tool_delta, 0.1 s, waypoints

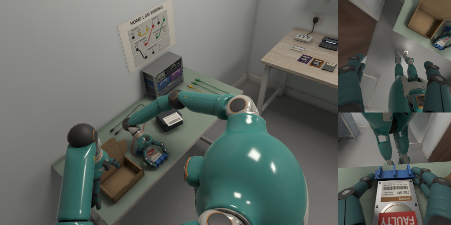R -148 1055 749, 62 54 -58, -68 -1 -73, 79, tips 0 -51 145, 12 45 147, -12 44 147. L -271 717 424, 0 100 0, 33 0 95, 126, tips 0 75 145, 12 -74 147, -12 -74 147. Base. Camera 1077, -7 70 71, 100 9 0

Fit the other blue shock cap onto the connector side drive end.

R500501500500500500486t500504500i500498501m500499501 L500500499 B500500500
